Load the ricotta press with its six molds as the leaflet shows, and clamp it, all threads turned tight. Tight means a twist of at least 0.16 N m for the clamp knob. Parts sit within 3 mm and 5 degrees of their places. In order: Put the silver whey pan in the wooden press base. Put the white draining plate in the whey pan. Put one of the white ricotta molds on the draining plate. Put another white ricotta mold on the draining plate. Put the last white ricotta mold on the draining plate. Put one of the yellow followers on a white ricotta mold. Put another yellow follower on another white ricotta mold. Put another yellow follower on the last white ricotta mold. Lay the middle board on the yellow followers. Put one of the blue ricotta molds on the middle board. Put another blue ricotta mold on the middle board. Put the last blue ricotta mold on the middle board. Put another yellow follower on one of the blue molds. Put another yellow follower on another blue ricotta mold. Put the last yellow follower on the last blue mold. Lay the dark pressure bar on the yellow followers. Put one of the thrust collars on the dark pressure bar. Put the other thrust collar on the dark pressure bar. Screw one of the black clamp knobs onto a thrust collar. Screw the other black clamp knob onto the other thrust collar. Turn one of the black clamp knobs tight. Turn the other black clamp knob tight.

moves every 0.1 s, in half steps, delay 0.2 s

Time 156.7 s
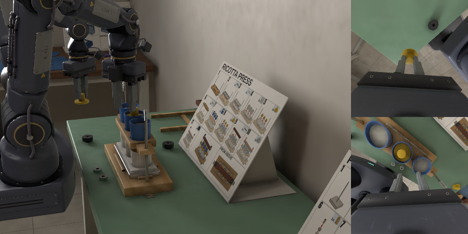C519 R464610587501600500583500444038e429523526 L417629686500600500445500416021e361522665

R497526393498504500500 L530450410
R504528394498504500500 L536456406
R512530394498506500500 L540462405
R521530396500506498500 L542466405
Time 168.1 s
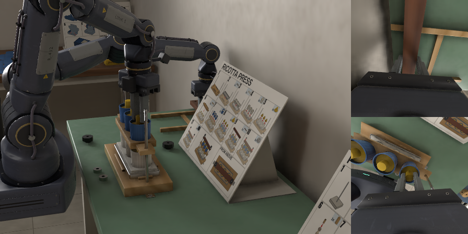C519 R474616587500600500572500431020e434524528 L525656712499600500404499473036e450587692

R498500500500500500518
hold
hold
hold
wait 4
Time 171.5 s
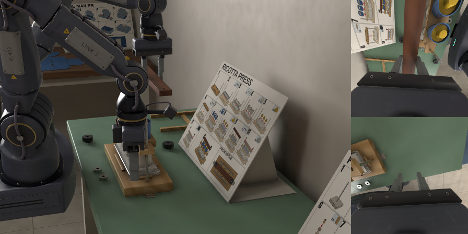C519 R474632535500600500512500401038e416522522 L481604641500600500404500472035e415534683

L512482402
L500488413
L489494433
L479500458
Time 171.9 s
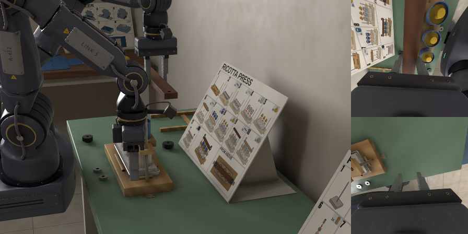C519 R474632535500600500512500401038e416522522 L484600618499600500404500471035e427536671

L478502479
hold
hold
hold
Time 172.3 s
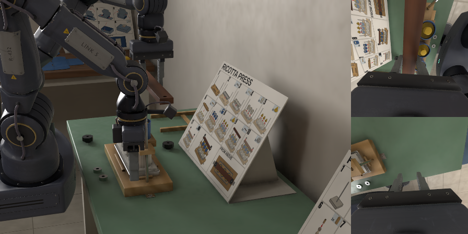C519 R474632535500600500512500401038e416522522 L481600608500600500404500471035e429536666

hold
hold
R499498502 L497500503
hold
L497498503
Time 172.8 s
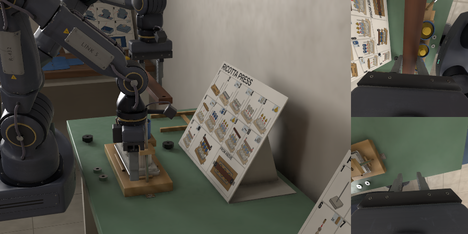C519 R474632535500600500512500401038e416522522 L481600608500600500404500471035e429536666

hold
hold
L483498496
L465498491
L448500484
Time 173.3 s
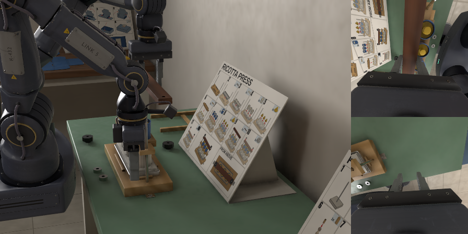C519 R474632535500600500512500401038e416522522 L481600608500600500404500471035e429536666

L446502481
L460506488
L478510493
L491510498
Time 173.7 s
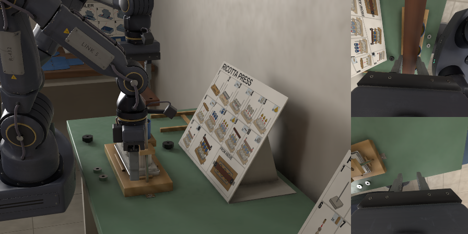C519 R474632535500600500512500401038e416522522 L472600605500600500404500471035e425533667

L496508501e505506505
L499508502
L498508500
hold
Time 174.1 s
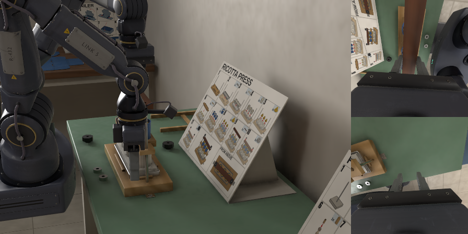C519 R475632535500600500512500401038e416523522 L469603604500600500404500471035e424533667

hold
hold
L497510503
L497522503
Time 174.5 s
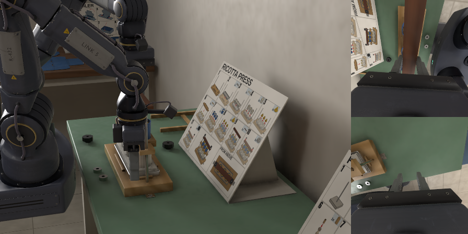C519 R475632535500600500512500401038e416523522 L469604604500600500404500471035e425533667

L498530500
L498532500
L498528500
L499516502500500498500
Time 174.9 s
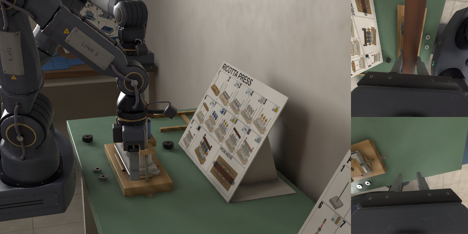C519 R474632535500600500512500401038e416523522 L469608604500600500404500471035e426534667

L497510503
hold
hold
hold
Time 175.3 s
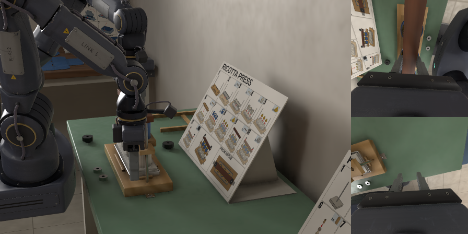C519 R474632535500600500512500401038e416523522 L469612604501600500404500471035e427534667

L496498501500500500500
hold
hold
hold
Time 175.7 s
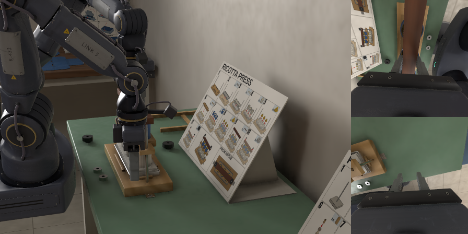C519 R475632535500600500512500401038e416523522 L469612604500600501404501471035e427535667

hold
hold
hold
hold
L498498500500500500517
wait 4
L496490501
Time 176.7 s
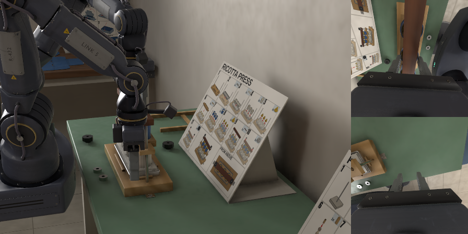C519 R474632535500600500512500401038e416523522 L469612604500600501404500471052e427535667

L497478503
R497488503 L491470504
R497472503 L479472507500498498500
R492456510 L463476518500490498500
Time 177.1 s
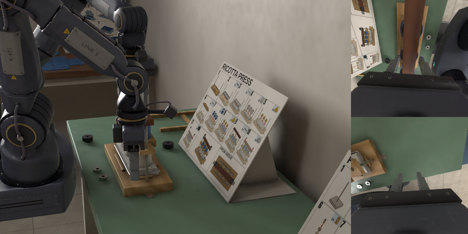C519 R474632535500600500512500401038e416523522 L469610604500600501404500471052e426534667

R487446522 L446480530500480500500
R477450541 L443484535500470500500
R468460560 L449488536500464500500
R459476575 L456490536499464502500
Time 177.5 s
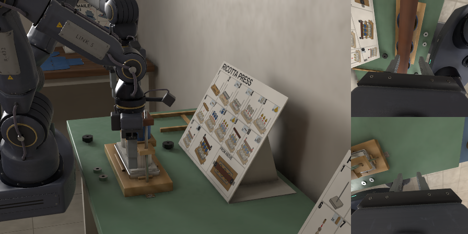C519 R473624537500600500512500401038e409523521 L462605608501600501407501464052e418530670

R452490587 L458490538499462502500
R450502593 L462492539500462500500
R448508596 L463494542500462500500
R448514596 L466494544500462500500
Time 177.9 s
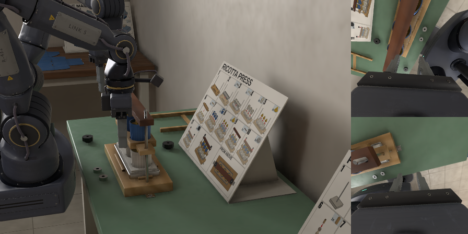C519 R465618553500600500512500401038e404523519 L452603615500600500420500440052e403526674

R450520593 L470494545500462500500
R452522593 L473496546500462500500
R451526591 L473498548500462500500
R459526575 L478500549500464502500
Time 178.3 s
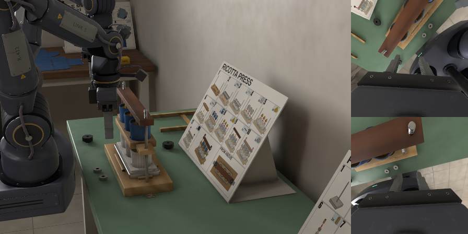C519 R455621573500600499512499401038e413523520 L445602625500600500440500420052e389523675

R467526558 L480502551500462502500
R480530536 L484506550500462500500
R490536517 L486510551500462500500
R500548502 L490514550500462500500
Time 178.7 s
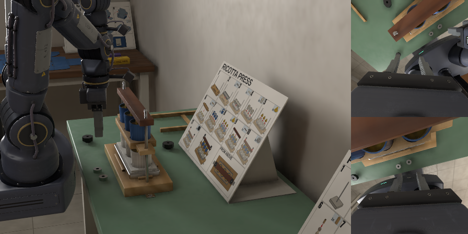C519 R446626589500600499512499401038e429523527 L441602635500600500465500406052e376523674

R504560493 L494522549500462500500
R509558487 L497534544502466500500
R513544484 L498548540502470500500
R509526487 L499552529500476500500
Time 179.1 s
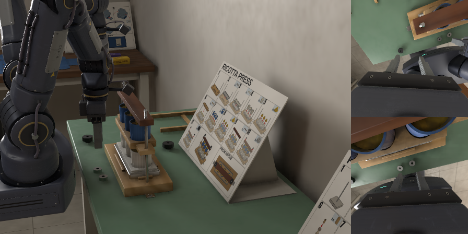C519 R446637590500600500512500401038e439524534 L439605646500600499493499400052e368523672

L500546515500486500500
L499530504
R500498500
hold
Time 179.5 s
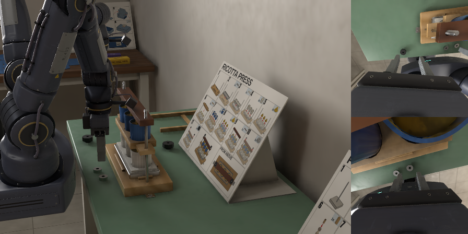C519 R448643588500600500512500401038e444526537 L439616653500600500511500401052e371523673

hold
hold
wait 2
R500500498 L500500498
hold
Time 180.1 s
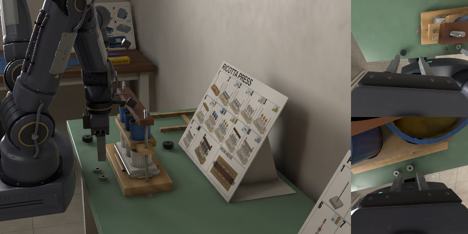C519 R448643588500600500512500401038e444526537 L439617653500600500511500401052e372523673

hold
R500500498
R500508498
R498522500
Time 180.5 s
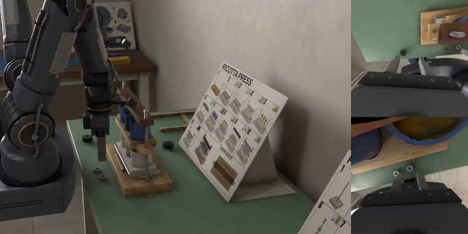C519 R448643588500600500512500401038e444526537 L439617652500600500511500401052e372523673

R498538500
R498548499
R497548497
R498542499
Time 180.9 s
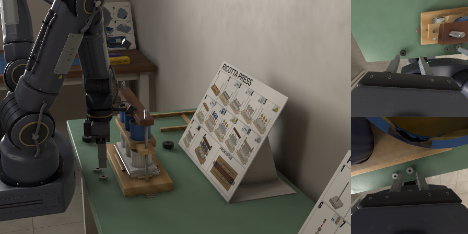C519 R448650588500600500512500401038e448527541 L439617652500600500511500401052e372523673

R498532500
R498522500e520512522
R500512498
hold
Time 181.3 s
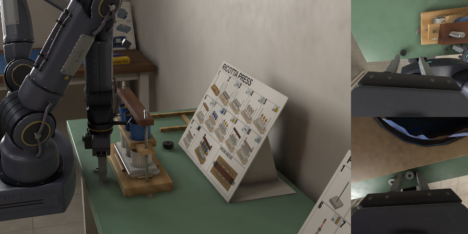C519 R448658588500600500512500401038e455531551 L439617653500600500511500401052e372523673

hold
R498498499500500500474
hold
hold
hold
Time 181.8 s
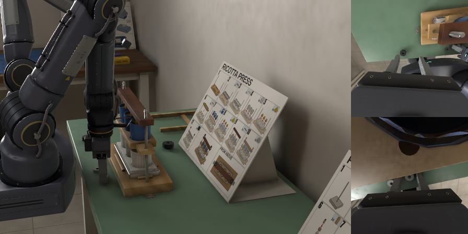C519 R448659588500600500512500401038e457532552 L439617653500600500511500401052e372523673

hold
hold
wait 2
R500480500
R500460500
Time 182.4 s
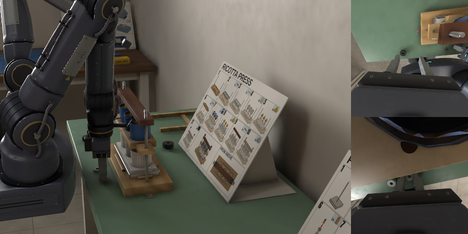C519 R448659588500600500512500401021e457532551 L439617653500600500511500401052e372523673

R498440500
R500422500
R502408500
R502398500
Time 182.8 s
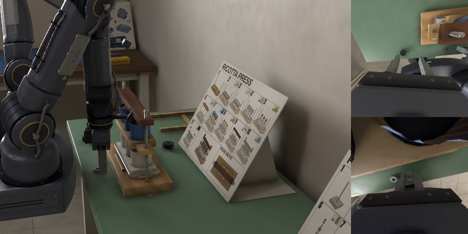C519 R448651588500600500512500401021e451528543 L439617652500600500511500401052e372523673

R502394501
R505392503
R507394504
R511394503
